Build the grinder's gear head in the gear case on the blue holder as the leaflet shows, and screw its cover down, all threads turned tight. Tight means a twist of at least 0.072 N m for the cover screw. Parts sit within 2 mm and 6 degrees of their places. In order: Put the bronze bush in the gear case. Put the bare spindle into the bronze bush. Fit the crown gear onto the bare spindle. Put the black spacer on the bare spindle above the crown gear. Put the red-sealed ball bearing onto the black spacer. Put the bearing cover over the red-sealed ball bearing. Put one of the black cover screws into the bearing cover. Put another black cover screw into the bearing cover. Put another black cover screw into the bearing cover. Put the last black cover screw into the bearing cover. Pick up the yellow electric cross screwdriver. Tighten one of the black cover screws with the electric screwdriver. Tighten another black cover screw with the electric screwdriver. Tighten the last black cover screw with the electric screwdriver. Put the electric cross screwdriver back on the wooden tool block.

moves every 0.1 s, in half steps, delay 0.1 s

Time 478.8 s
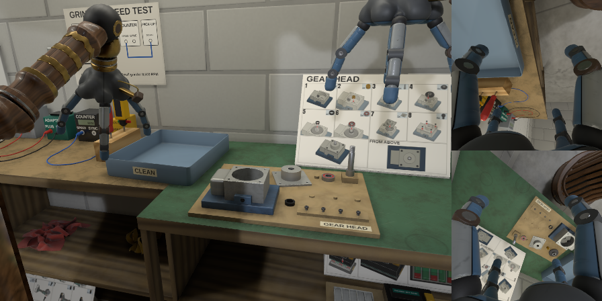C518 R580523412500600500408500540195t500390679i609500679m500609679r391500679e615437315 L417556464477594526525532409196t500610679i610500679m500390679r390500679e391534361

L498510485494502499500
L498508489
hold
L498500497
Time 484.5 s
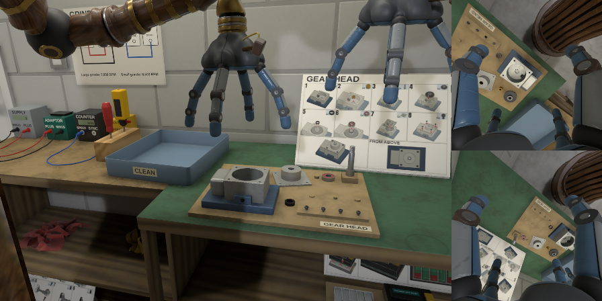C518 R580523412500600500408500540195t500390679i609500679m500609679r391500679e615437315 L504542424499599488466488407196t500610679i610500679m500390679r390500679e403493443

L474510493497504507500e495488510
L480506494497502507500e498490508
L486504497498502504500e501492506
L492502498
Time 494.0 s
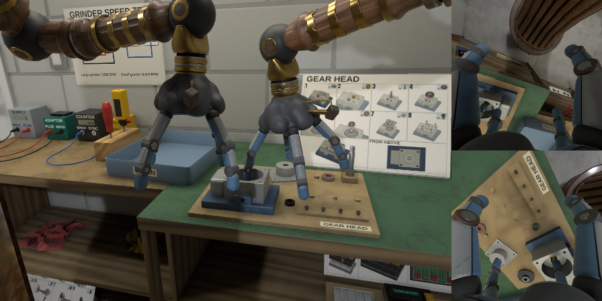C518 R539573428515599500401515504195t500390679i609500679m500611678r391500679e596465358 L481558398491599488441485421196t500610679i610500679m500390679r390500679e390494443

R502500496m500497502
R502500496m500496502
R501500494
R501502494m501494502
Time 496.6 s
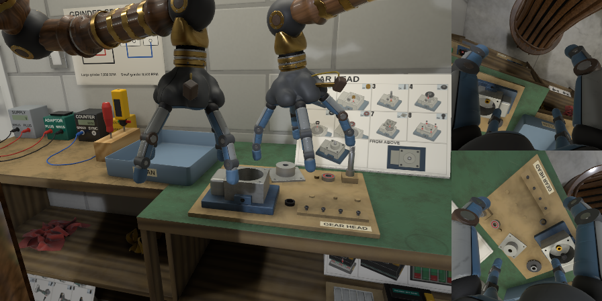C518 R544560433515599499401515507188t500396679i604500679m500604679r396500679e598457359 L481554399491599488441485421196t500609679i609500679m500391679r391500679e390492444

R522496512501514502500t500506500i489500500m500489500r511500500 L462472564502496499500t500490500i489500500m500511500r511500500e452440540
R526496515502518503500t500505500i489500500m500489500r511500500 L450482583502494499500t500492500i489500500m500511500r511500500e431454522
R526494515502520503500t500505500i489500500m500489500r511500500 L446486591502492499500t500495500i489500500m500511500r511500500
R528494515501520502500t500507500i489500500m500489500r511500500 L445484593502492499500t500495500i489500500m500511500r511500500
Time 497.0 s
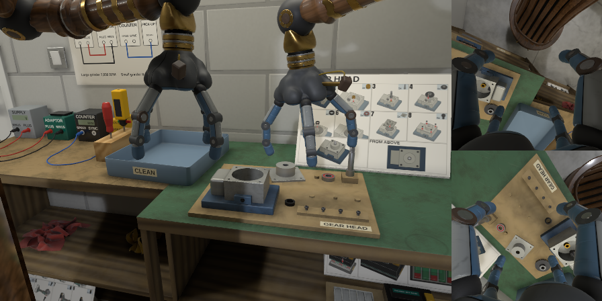C518 R549560435513599498402513518163t500407679i590500679m500590679r410500679e599458357 L474548412492599489444487418171t500596679i595500679m500405679r405500679e380481451

R529494517502520503500t500507500i489500500m500489500r511500500 L445484593503494501500t500494500i489500500m500511500r511500500
R529494517502520503500t500508500i489500500m500489500r511500500 L446486595503494501500t500493500i489500500m500511500r511500500
R531496516504520502500t500508500i489500500m500489500r511500500 L448486594504492500500t500492500i489500500m500511500r511500500e436464500
R531496516504522502500t500509500i489500500m500489500r511500500 L448484594504492500500t500491500i489500500m500511500r512500500e443462500
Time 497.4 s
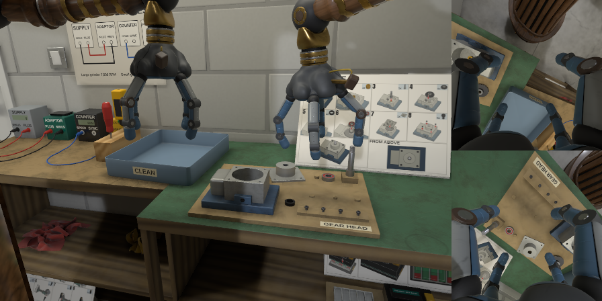C518 R555559439510599498406510533142t500415679i577500679m500577679r423500679e599459355 L462545433493599490448488415150t500588679i582500679m500419679r419500679e363475451

R531496516502522503500t500509500i488500500m500488500r512500500 L445484593504492500500t500491500i488500500m500511500r512500500e446466496
R529494517502520503500t500509500i488500500m500488500r512500500 L447484592503492498500t500491500i488500500m500512500r512500500e451470493
R529494517502520503500t500509500i488500500m500488500r512500500 L448484594503492498500t500491500i488500500m500512500r512500500
R531494516502522503500t500511500i488500500m500488500r512500500 L447484592503492501500t500491500i488500500m500512500r512500500
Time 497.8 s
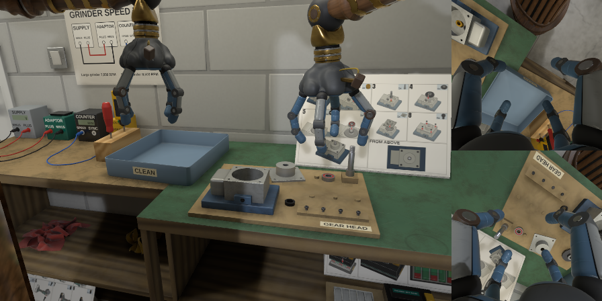C518 R562558443507600498413507548117t500427679i563500679m500563679r437500679e600460353 L450542454495600492453491412126t500577679i568500679m500432679r433500679e350467450

R531494516504522502500t500512500i487500500m500487500r513500500 L447484592504494500500t500489500i488500500m500512500r512500500
R531496516503520501500t500512500i487500500m500487500r513500500 L447484592504494500500t500488500i488500500m500513500r513500500e473472498
R531496516501520502500t500513500i487500500m500487500r513500500 L447484592504492500500t500488500i487500500m500513500r513500500e479472501
R531494516502520503500t500513500i487500500m500487500r513500500 L448484594504492500500t500488500i487500500m500513500r513500500e484476501
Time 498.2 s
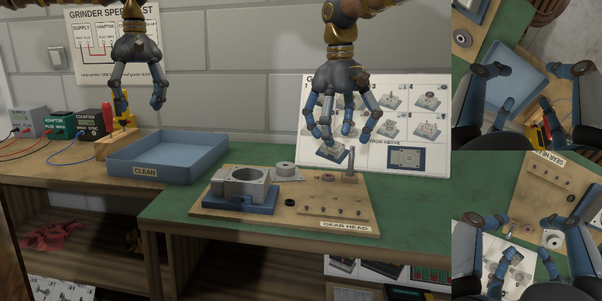C518 R569558448505600498422505562088t500441679i548500679m500548679r452500679e599461353 L438539475496600493458492410098t500564679i554500679m500446679r447500679e342461448

R528496515502520503500t500513499i487500499m500487499r513500499 L447484592504492500500t500487500i487500500m500513500r513500500e489480502
R527498514504518502500t500513499i486500499m500486499r514500499 L447484592504492500500t500487500i494500500m500506500r506500500e493480504
R524500511504516502500t500513500i488500500m500488500r512500500 L449484591503492498500t500487500i494500500m500506500r506500500e499494503
R522502510501516502500t500511500i495500500m500495500r505500500 L449484591503494498500t500488500e508500505
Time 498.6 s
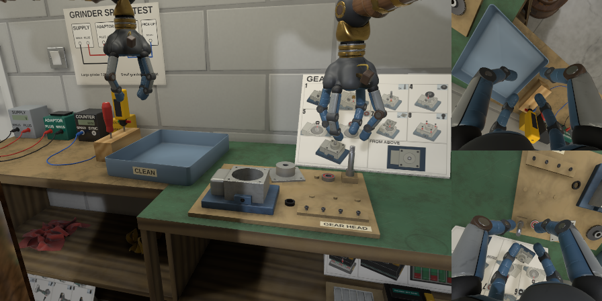C518 R576557452502600499432502573056t500457679i533500679m500533679r467500679e599462353 L427536497497600495464494407068t500548679i540500679m500461679r461500679e338456448

R519506507501512502500t500511500i496500500m500495500r505500500 L449484591506494499500t500495498i489500497m500511497r510500497e507490507
R513512506503508501500t500502499i496500498m500496498r504500498 L449484591507492500500t500498499i498500499m500502499r501500499
R508516502t500506497i486500494m500486494r514500494 L447484592504492500500t500498500r499500500
R504516500500504500500t500504500i499500500m500499500r501500500e491504513 L449484591504492500500
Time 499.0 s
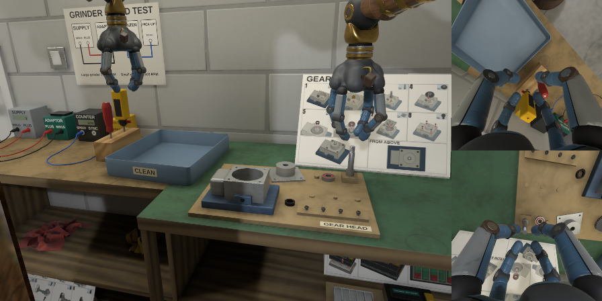C518 R580559454500600500439500579036t500470679i526500679m500525679r475500679e598464353 L415533518499600497469497405051t500538678i532500678m500468678r468500678e338454449

R503510498t500502501 L452484589504492500500i502500501
Rt500501502r494500503 L455484582504494500500
R501498497t500501500i499500500m500499500r501500500 L465488562506496501500e530480521
Rt500508496i488500494m500489494r511500494 L478490540506496501500
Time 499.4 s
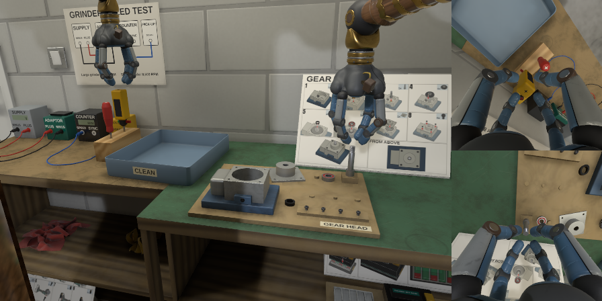C518 R581562454500600500441500580031t500472679i524500678m500523678r477500678e598464354 L404530538500600498474498404052t500536679i536500679m500465678r465500679e343451453

Rt500501500i499500500m500499500r501500500 L492492517
Rt500500501i504500502m500504502r496500502 L498496501
hold
Rt500500501
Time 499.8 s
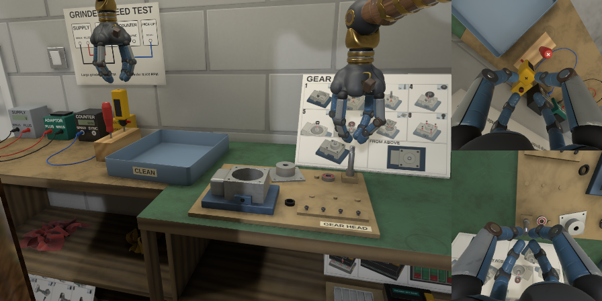C518 R581561454500600500441500580025t500475678i520500677m500520677r480500677e598464354 L401528544500600500475500403052t500536679i536500679m500465678r465500679e345448455

hold
hold
L502498496
R501500497 L504498495
hold
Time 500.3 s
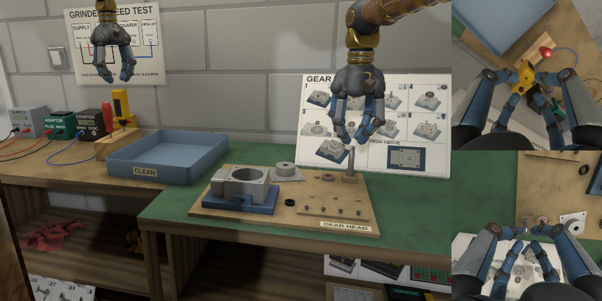C518 R581561454500600500441500580029t500475679i524500679m500524679r476500679e598464354 L401529544500600500475500403052t500536679i536500679m500465678r465500679e345449455

hold
R501498497
hold
R501508497
R503524498
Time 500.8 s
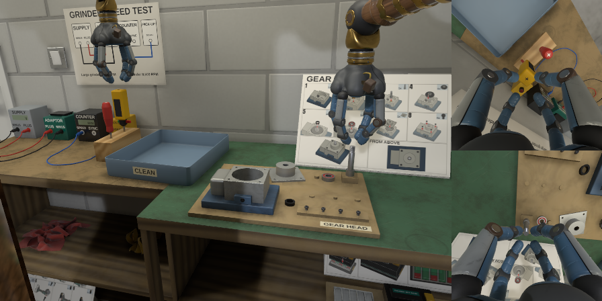C518 R581562454500600500441500580029t500475679i524500679m500524679r476500679e598464354 L401529544500600500475500403052t500536679i536500679m500465678r465500679e345449455

R503540498
R503552498
R502548499
R499534498e485514514
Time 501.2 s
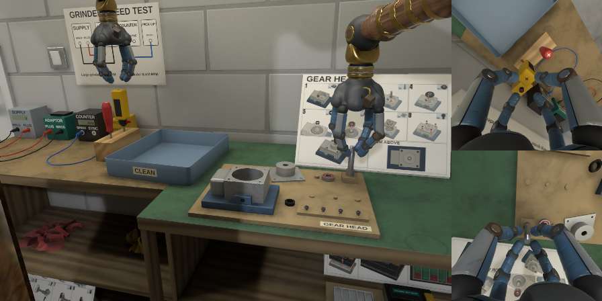C518 R581572455500600499441500580029t500475679i524500679m500524679r476500679e595469355 L401529544500600500475500403052t500536679i536500679m500465678r465500679e345449455

R501518497e492504510
hold
hold
hold
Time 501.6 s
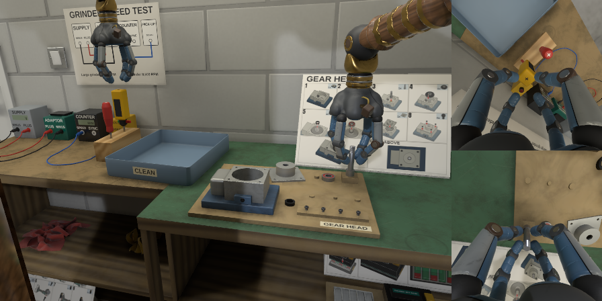C518 R581575455500600500441500580029t500475679i524500679m500524679r476500679e594471356 L401529544500600500475500403052t500536679i536500679m500465678r465500679e345449455

Rt500505500i495500500m500495500r505500500
hold
Rt500506500i494500500m500494500r506500500
Rt500505500i494500500m500494500r506500500
Rt500505500i494500500m500494500r506500500
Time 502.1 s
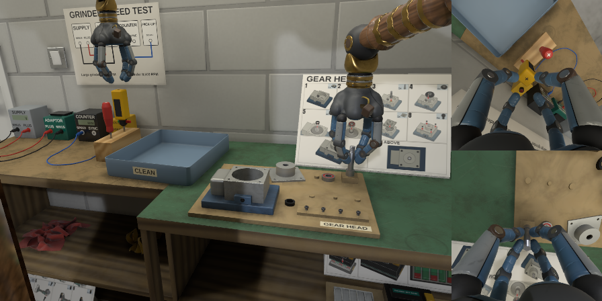C518 R581575455500600500441500580020t500480679i520500679m500520679r480500679e594471356 L401529544500600500475500403052t500536679i536500679m500465678r465500679e345449455

Rt500505500i494500500m500494500r506500500
Rt500506499i498500499m500494499r506500499
Rt500504498i493500497m500494497r506500497
Rt500510493i483500490m500484490r516500490
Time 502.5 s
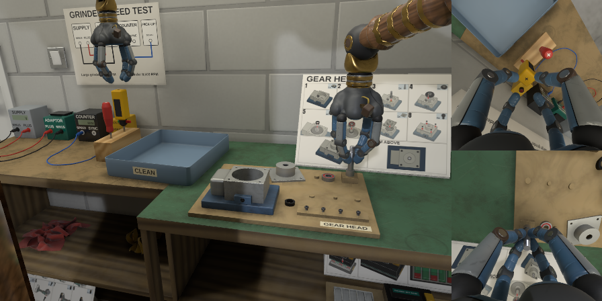C518 R581575455500600500441500580011t500485680i516500680m500516681r485500680e594471356 L401529544500600500475500403052t500536679i536500679m500465678r465500679e345449455

Rt500513491i478500487m500479486r520500487
Rm500480487r519500488
Rt500512493i480501488m500481488
Rr518500489
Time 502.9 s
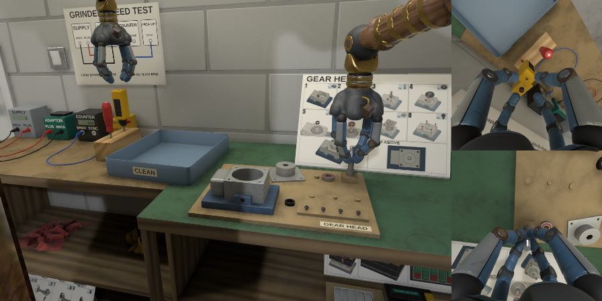C518 R581575455500600500441500580009t500486678i515500679m500514679r487500679e594471356 L401529544500600500475500403052t500536679i536500679m500465678r465500679e345449455

hold
hold
R501484497
R498468497
R494460494500498500500
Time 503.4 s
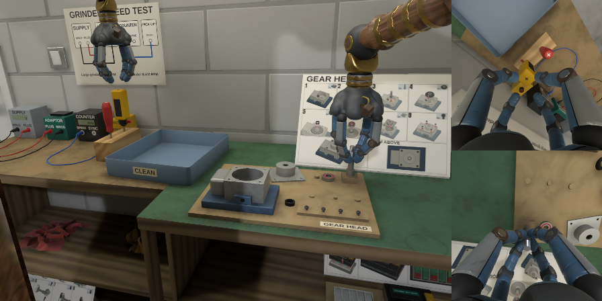C518 R581574455500600500441500580009t500486678i515500679m500514679r487500679e594470356 L401529544500600500475500403052t500536679i536500679m500465678r465500679e345449455

R483462492500496500500t500513493i479501487m499480488r519500488
R459470483500490500500t500515491i476501485m499478486r522500486
R437480475500484500500t500516490i474501483m500475484r524500484e503494498
R419482468500480500500t500517490i473501482m500474483r525500483e503494501
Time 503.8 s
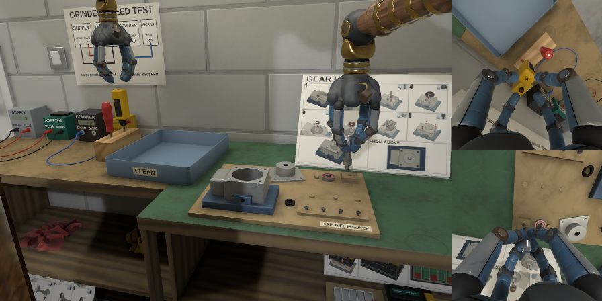C518 R577567453500600500437500578009t500486678i515500679m500514679r487500679e596468353 L401529544500600500475500403052t500536679i536500679m500465678r465500679e345449455

R408478466500476500500e499496503
R402478464498476501500e497498507
R402478464499476503500e494498513
R404478463498476501500e493498516
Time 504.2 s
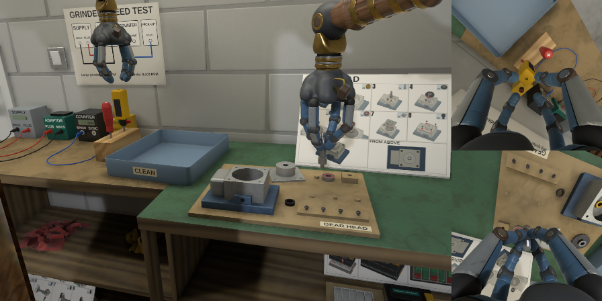C518 R557562446501600501425500566008t500486678i515500679m500514679r487500679e598466352 L401529544500600500475500403052t500536679i536500679m500465678r465500679e345449455

R404478463498476501500e490498522
R402478464498476501500e488500526
R404478463498476501500e484500531
R404478463498476501500e482502532
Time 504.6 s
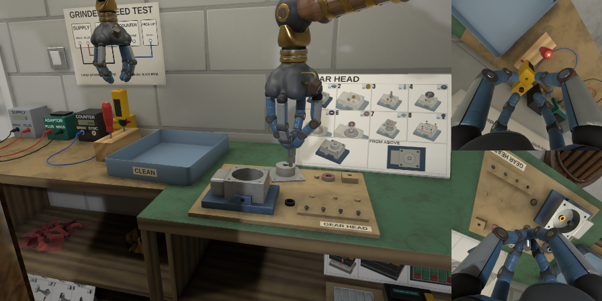C518 R536558438501600501414500551008t500486678i515500679m500514679r487500679e596466355 L401529544500600500475500403052t500536679i536500679m500465678r465500679e345449455

R408480466499476503500e480500536
R423484471499480503500
R443490477498486501500
R466508483500492500500
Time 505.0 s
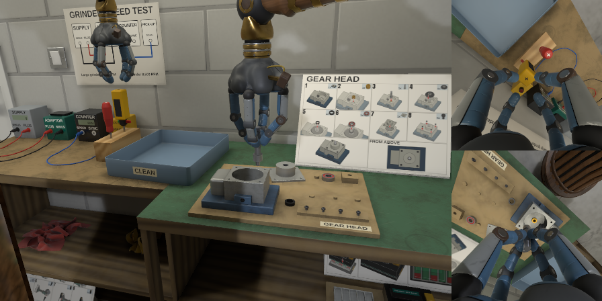C518 R516554432500600501407500536008t500486678i515500679m500514679r487500679e593466362 L401529544500600500475500403052t500536679i536500679m500465678r465500679e345449455

R485526491500496500500
R497536495
R501536497
R502522496501500502500
